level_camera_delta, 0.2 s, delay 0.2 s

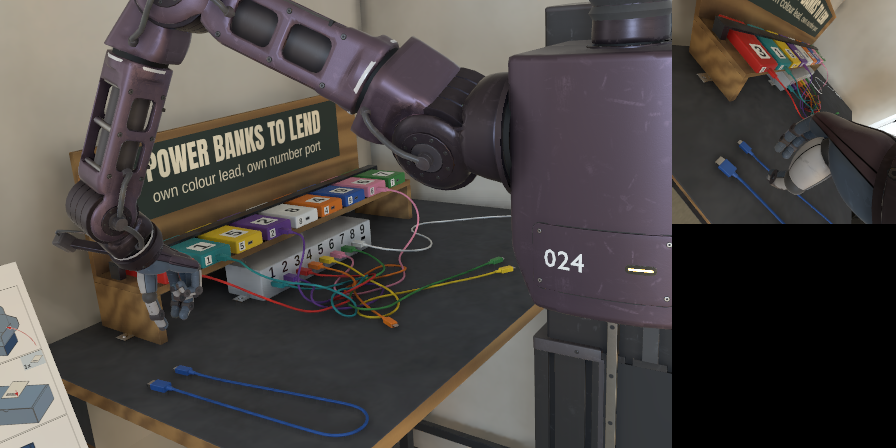R -251 370 881, 0 100 0, 43 0 90, 22, tips 12 22 104, 20 56 105, 6 56 105, -8 34 55, -18 33 50. Base. Camera 1322, -2 29 96, 100 9 0

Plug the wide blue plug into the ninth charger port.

R484548499500507501500t500500500r500500500l501500499 B500500500
